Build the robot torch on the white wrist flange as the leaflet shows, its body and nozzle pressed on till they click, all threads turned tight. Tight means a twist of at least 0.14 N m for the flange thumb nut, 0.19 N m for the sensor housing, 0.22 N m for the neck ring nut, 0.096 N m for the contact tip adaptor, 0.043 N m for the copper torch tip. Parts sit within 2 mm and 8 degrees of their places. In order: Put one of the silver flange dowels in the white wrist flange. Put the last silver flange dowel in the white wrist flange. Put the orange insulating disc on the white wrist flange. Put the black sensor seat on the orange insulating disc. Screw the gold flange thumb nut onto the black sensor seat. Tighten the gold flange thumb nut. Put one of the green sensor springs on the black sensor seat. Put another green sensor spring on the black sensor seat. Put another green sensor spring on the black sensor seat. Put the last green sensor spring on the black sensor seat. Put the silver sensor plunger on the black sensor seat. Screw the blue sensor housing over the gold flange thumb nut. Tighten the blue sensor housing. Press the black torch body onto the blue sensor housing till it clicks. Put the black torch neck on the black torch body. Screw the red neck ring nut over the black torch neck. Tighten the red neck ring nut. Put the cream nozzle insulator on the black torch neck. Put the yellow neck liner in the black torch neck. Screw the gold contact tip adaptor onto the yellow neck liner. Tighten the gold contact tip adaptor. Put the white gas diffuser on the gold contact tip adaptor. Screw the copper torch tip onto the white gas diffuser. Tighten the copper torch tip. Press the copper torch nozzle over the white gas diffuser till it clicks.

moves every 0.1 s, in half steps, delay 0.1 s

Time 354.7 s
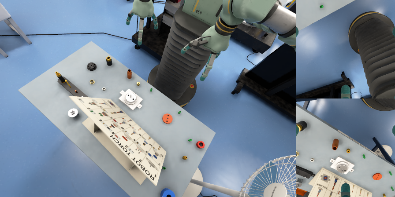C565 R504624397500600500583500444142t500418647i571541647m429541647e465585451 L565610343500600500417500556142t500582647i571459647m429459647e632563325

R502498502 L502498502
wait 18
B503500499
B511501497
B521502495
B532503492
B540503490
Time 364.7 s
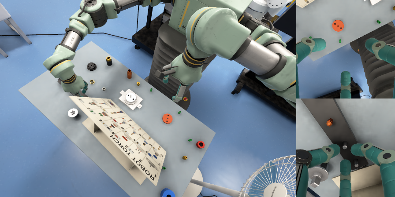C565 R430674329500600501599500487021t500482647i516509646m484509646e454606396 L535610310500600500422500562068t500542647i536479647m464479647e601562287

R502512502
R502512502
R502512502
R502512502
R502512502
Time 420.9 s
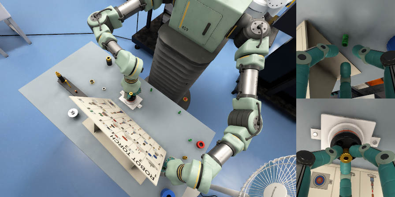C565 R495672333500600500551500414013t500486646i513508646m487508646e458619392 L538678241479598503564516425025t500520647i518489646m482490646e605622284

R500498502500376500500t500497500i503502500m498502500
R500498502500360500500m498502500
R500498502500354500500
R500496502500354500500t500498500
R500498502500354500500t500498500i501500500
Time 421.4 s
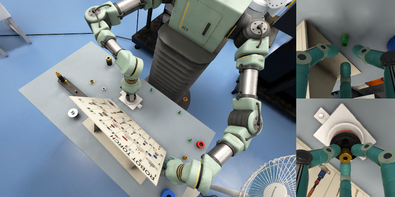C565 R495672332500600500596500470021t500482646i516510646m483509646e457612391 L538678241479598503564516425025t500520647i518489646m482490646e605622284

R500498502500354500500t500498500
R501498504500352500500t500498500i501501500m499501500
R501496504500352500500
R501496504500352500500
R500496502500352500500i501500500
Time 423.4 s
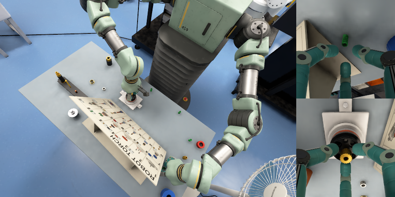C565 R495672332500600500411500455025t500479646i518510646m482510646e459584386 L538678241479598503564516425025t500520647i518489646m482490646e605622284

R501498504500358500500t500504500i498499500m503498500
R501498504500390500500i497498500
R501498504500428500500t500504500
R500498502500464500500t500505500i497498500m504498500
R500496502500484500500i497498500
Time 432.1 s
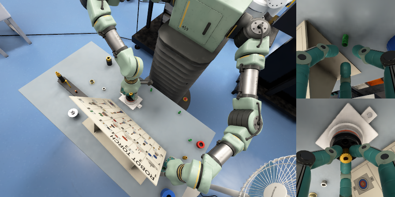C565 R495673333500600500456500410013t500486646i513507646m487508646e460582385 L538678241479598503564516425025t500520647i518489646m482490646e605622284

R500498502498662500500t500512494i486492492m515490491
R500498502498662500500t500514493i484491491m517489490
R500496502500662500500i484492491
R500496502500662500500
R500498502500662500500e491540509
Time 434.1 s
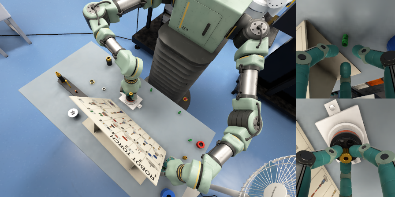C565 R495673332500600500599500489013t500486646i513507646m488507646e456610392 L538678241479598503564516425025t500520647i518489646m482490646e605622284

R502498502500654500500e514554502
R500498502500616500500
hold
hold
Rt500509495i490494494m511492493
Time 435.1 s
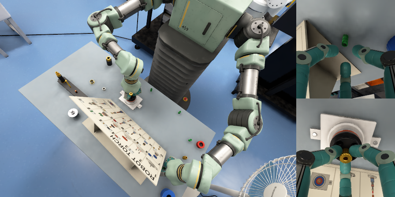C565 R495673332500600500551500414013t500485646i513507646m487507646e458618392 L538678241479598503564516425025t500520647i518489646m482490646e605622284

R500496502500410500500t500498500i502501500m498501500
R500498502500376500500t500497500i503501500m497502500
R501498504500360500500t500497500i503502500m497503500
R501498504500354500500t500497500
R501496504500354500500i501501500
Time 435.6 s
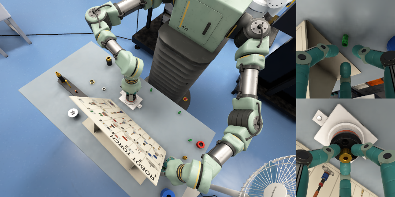C565 R495673332499600500592501462021t500481647i516509646m483509647e457613392 L538678241479598503564516425025t500520647i518489646m482490646e605622284

R500496502500354500500t500498500i501500500m499501500
R500498502500352500500
R500498502500352500500
R500498502500352500500i501501501
R501496504502352500500
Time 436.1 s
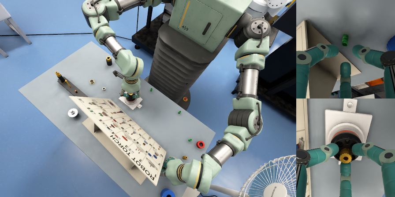C565 R495673332500600500583501555025t500479647i517510646m482510647e456605391 L538678241479598503564516425025t500520647i518489646m482490646e605622284

R501496504502352500500
R500496502500352500500
R500498502500352500500
R500498502500352500500
R500498502500352500500
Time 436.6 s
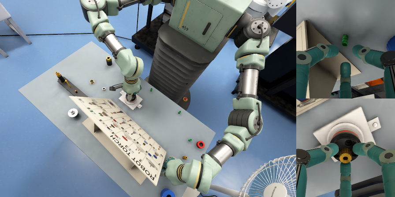C565 R495673332500600500511500599026t500479647i518511647m482510647e457597389 L538678241479598503564516425025t500520647i518489646m482490646e605622284

R501498504500352498500
R500496502500352498500
R501498504500352500500
R500496502500352500500
R501498504500352500500
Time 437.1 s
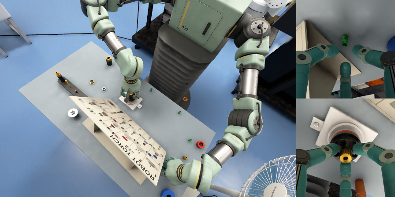C565 R495673332500600500417500556026t500479647i518511647m482510647e457591388 L538678241479598503564516425025t500520647i518489646m482490646e605622284

R500496502500352500500
R500498502500352500500
R500496502500352500500
R500498502500352500500
R498498502500352500500
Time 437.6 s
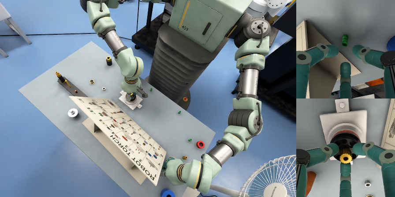C565 R495673332500600500407500463026t500479647i518511647m482510647e459585386 L538678241479598503564516425025t500520647i518489646m482490646e605622284

R500498502500352500500
R501498504500358500500t500504500i496497500m504498500
R500496502500390500500t500505500i495497500
R501498504500428500500t500505500i495497500m505497500
R500498502500462500500t500505500i495497500m505497500
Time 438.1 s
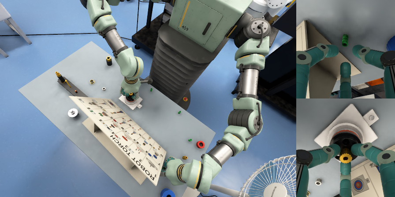C565 R495673332500600500471500404019t500483647i515509647m485509647e461581385 L538678241479598503564516425025t500520647i518489646m482490646e605622284

Rt500503500i495497500m501500500
Rt500504498i495497497m505497497
Rt500509495i488493493m512494493
Rt500513493i484491489m517491490
Rt500510495i487492492m513493493
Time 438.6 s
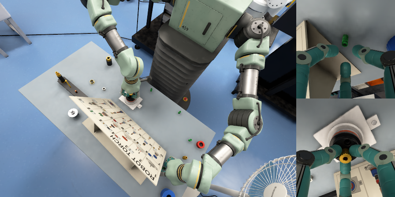C565 R495673332500600500482500402014t500485647i513507647m486507646e461580385 L538678241479598503564516425025t500520647i518489646m482490646e605622284

R501496504500508500500
R501496504500548500500i488493493
R499496504500594500500
R498496502500632500500
R500496502500652500500
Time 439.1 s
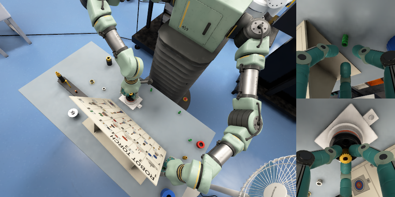C565 R495673332500600500456500410014t500485646i513507647m488508646e461581385 L538678241479598503564516425025t500520647i518489646m482490646e605622284

R500496502500658500500t500510495i485493492m512491493
R501496504498662500500t500512494i483493490m514490491
R501498504498662500500t500513493i481492489m515489490
R501496504498662500500
R501496504500662500500m515489490
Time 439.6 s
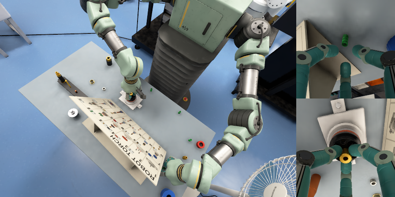C565 R495673332500600500400500493013t500485646i513506647m488508646e459586387 L538678241479598503564516425025t500520647i518489646m482490646e605622284

R501496504500662500500
R500496502500664500500e491542509
R501496504500662500500
R501496504500662500500
R501496504500662500500
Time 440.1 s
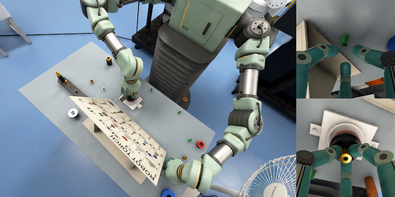C565 R495673332500600500446500584013t500485646i513506647m488508646e457592388 L538678241479598503564516425025t500520647i518489646m482490646e605622284

R501498504500664500500
R501496504500664500500i481493489m514488490
R501496504500662500500
R500496502500662500500
R500496502500662500500
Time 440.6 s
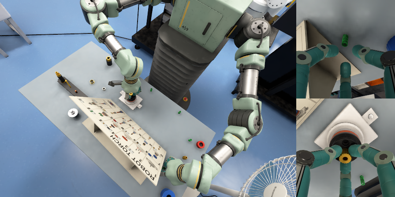C565 R495673333500600500548500588013t500485646i513507646m487507646e456600390 L538678241479598503564516425025t500520647i518489646m482490646e605622284

R500498502500662500500
R500498502500662500500
R500496502500662500500
R500496502500662500500
R500496502500662500500
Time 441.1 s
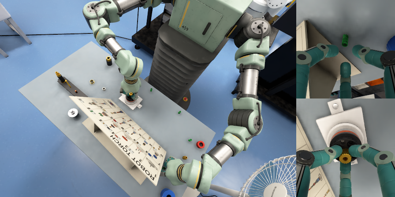C565 R495673333500600500600500500013t500485646i512507646m487507646e456608391 L538678241479598503564516425025t500520647i518489646m482490646e605622284

R500496502500662500500
R500496502500656500500
R500498502500616500500
hold
R500496502500530500500
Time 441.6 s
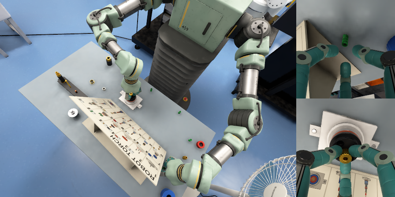C565 R495673332500600500556500417013t500485646i512507646m487507646e458617392 L538678241479598503564516425025t500520647i518489646m482490646e605622284

hold
hold
hold
R501496504500496500500t500510495i486494492m512491493
R501496504500484500500t500503499i495498498m504497498
R501496504500448500500t500499500i501500500m499500500
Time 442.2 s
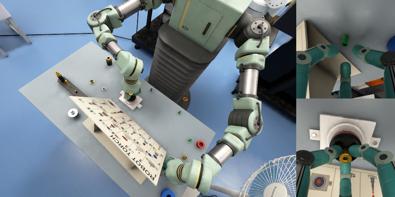C565 R495673332500600500550500413013t500485646i512507646m487507646e458618392 L538678241479598503564516425025t500520647i518489646m482490646e605622284

R501496504500408500500t500498500i502501500m498501500
R500496502500376500500t500497500i503501500m498501500
R500496502500360500500t500497500i503502500m498502500
R500496502500356500500
R500498502500354500500t500498500i503502500
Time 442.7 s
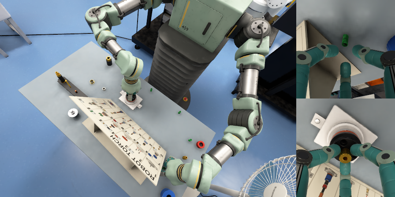C565 R495673332500600500588500453020t500482646i515509647m484508647e457613392 L538678241479598503564516425025t500520647i518489646m482490646e605622284

R500498502500352500500m499501500
R500498502500352500500t500499500m499501500
R501496504500352500500t500499500
R501496504500352500500
R501496504500352500500
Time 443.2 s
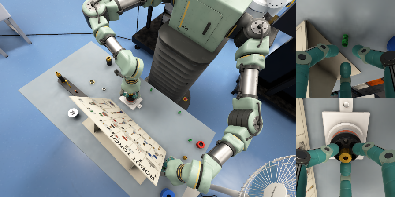C565 R495673332500600500592500538025t500480646i518510647m483510647e456604390 L538678241479598503564516425025t500520647i518489646m482490646e605622284

R500498502500352500500
R500498502500352498500
R500498502500352498500
R500498502500352498500
R498496502500350500500
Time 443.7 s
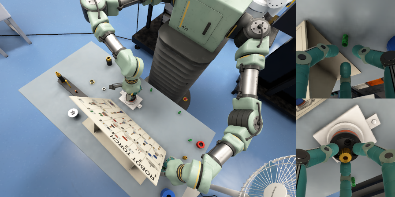C565 R495673333500600500520500598026t500479646i518511647m482510647e457597389 L538678241479598503564516425025t500520647i518489646m482490646e605622284

R498496502500350500500
R500496502500352500500
R500498502500352500500
R501498504500352500500
R501498504500352500500
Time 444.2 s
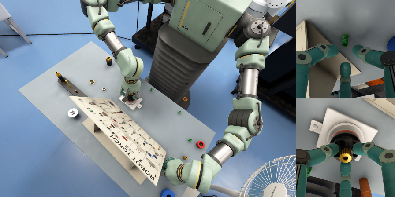C565 R495673332500600500423500564026t500479646i518511647m482510647e458590388 L538678241479598503564516425025t500520647i518489646m482490646e605622284

R501496504500352498500
R500496502500352498500
R500496502500352500500
R500498502500350500500
R500498502500350500500
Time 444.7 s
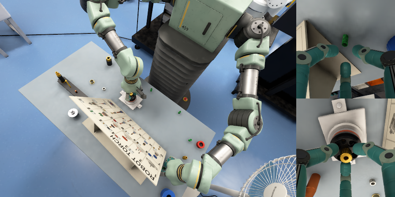C565 R495673333500600500404500471026t500479646i518511647m482510647e459585386 L538678241479598503564516425025t500520647i518489646m482490646e605622284

R500498502500350500500
R500498502500358500500t500504500i496498500m504498500
R500498502500390500500t500505500i495497500m504497500
R501498504500428500500m505497500
R501498504500462500500t500505500i495497500m505497500
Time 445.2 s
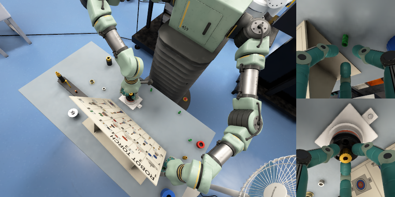C565 R495673332500600500467500406020t500482646i516509647m484509647e461581385 L538678241479598503564516425025t500520647i518489646m482490646e605622284

Rt500505500i495497500m501500500
Rt500503498i495497497m506497497
R500498502t500511493i484490489m517490489
Rt500518489i476486482m526485482
hold
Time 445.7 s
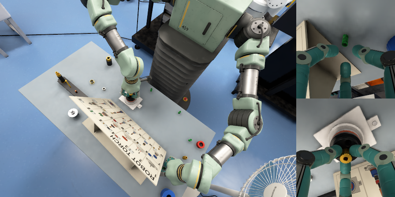C565 R495673332500600500483500401014t500485646i513508647m486507647e461580385 L538678241479598503564516425025t500520647i518489646m482490646e605622284

R501496504500508500500i477487484
R501496504500548500500m524487484
R501496504500596500500
R501496504500634500500
R501496504498654500500
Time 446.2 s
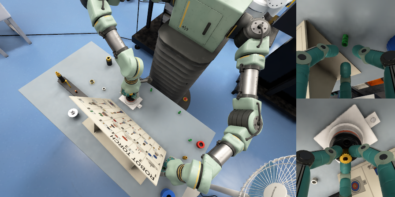C565 R495673332500600501465500406012t500486646i512507646m487507646e461581385 L538678241479598503564516425025t500520647i518489646m482490646e605622284

R501496504498660500500t500520489i474486481m526485481
R501496504498662500500t500522487i471484478m529483478
R500496502500664500500t500524484i469483474m531482474
R500496502500664500500t500524485
R500496502500664500500
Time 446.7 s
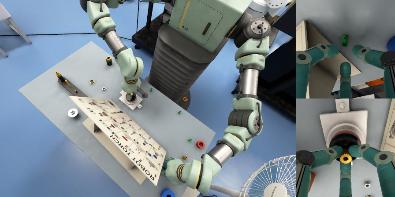C565 R495673332500600500404500471012t500486645i512507646m488507646e459585386 L538678241479598503564516425025t500520647i518489646m482490646e605622284

R501496504498664500500
R501496504498664500500
R501496504498664500500
R501496504500664500500
R501496504500664500500e495546507 Le488500502
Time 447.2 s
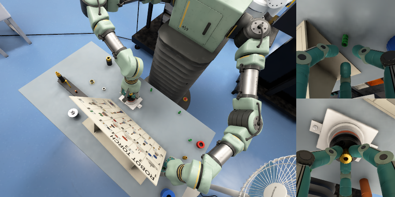C565 R495673332500600500430500571012t500487645i512507646m488507646e457591388 L538678241479598503564516425025t500520647i518489646m482490646e605622284

R501496504500664500500
R501496504500664500500
R500496502500664500500
R502496502500658500500
R502496502500632500500
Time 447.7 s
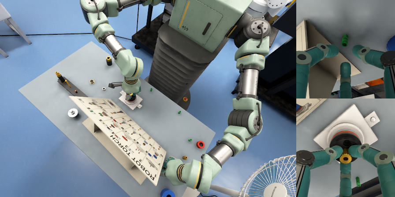C565 R495673332500600500540500592012t500486645i512507646m488507646e456600390 L538678241479598503564516425025t500520647i518489646m482490646e605622284

R500496500500600500500
R500496500500572500500
R500496500500560500500
R500496500498554500500t500518489i474487481m525484481
R500496500498554500500t500519489i473487481
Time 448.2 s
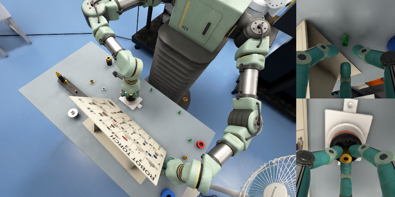C565 R495673332500600500588500548012t500487645i512507646m488507646e456605391 L538678241479598503564516425025t500520647i518489646m482490646e605622284

R500496500498552500500t500516491i476488484m522486484
R500496500500552500500t500519489i473487480m525484481
R500496500500552500500t500521487i470485477m528482478
R500496502500552500500t500524485i467484474m530481475
R500496502500552500500
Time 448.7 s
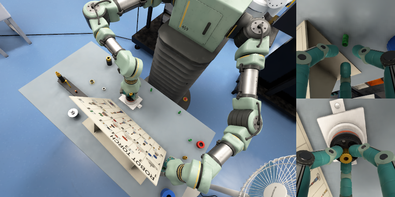C565 R495673332500600500599500511012t500486645i513507646m488508646e456608391 L538678241479598503564516425025t500520647i518489646m482490646e605622284

R498496502500552502500
R498496502500552500500m529480475
R498496502500552500500
R498496502500554500500
R498496502500554500500
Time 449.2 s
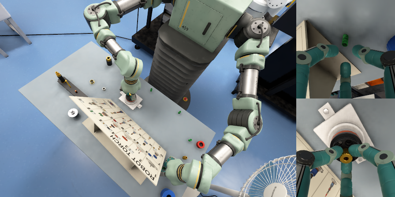C565 R495673332500600500597500477012t500487645i513506646m489508646e457611392 L538678241479598503564516425025t500520647i518489646m482490646e605622284

R498496502500554500500
R498496502500552500500i466486474m528478475
R498496502500542502500
R500496502498532502500i464489473m526476475
R500494502498524502500
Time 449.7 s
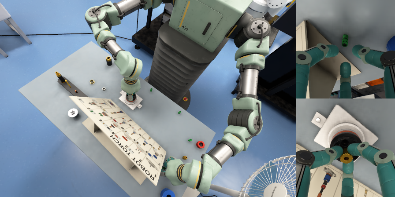C565 R495673332500600501584500446012t500487645i514504646m491511646e457613392 L538678241479598503564516425025t500520647i518489646m482490646e605622284

R498494502498520500500i463491474m525473475
R498496502500518500500
R498496502500516500500
R500496502500512500500t501522486i463493474m525472475
hold
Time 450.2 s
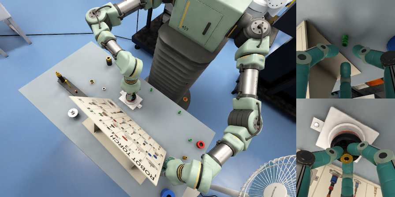C565 R494673332500600500576500435012t500487645i514503646m490510646e457615392 L538678241479598503564516425025t500520647i518489646m482490646e605622284

Rt501522486i462494473m525472474
hold
Rt501522486i461495473
hold
hold
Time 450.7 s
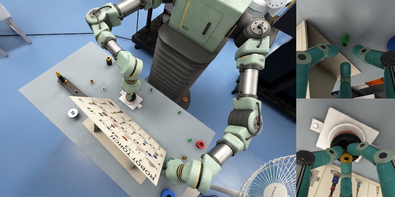C565 R495673333500600500574500432011t500487645i514503646m488508646e457615392 L538678241479598503564516425025t500520647i518489646m482490646e605622284

hold
hold
Rt501522486i461495473
Rt501522486
Rt501518489i467494478m525482480 L501498504
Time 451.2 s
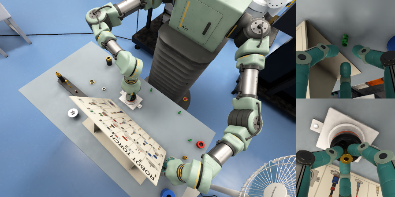C565 R495673333500600500574500432011t500487645i513505646m487506646e457615392 L538678241479598503564516425025t500520647i518489646m482490646e605622284

R498494500t500507496i487496494m510493494 L502508504
Rt500499500i501499500m501502500 L505522505
Rt500498500i502500500m500502500 L503532506
R500492500t500497500i502501500m498502500 L501534506t500496500i498501500m502502500
R500476502t500497500i502501499m497502500 L499524506t500494500i492505500m508505500
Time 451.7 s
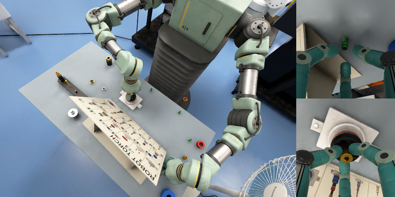C565 R494673333500600500574500432015t500486645i515506647m486506646e457615392 L538680241479598503564516425025t500520647i518489646m482490646e605623285

R499456506i500501499m498501500 L499512504m504502500
R487436524500496500500t500499500m499501500 Lt500494500i496502500m505502500
R470426546500492500500t500501500 Lt500499500m501500500
R450434577500488500500t500499500i501502500m499501500 Lt500497498i497502498m505503498
R434448599500484500500t500498501m499502500
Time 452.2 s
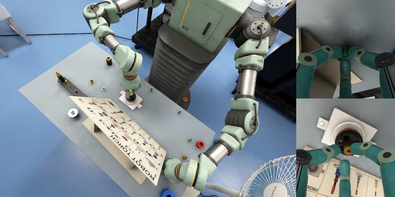C565 R493665335500600500574500433020t500483645i517507646m483508646e455610394 L538684241479598503564516425012t500513647i512492647m488493647e605625286

R424464615500482500500t500497501i501503501 Lt500496499i495504498m505503498
R421474621500482500500 Lt500497499
R419480623502482500500
R419484621502482500500 Li497503498
R419488621502482500500
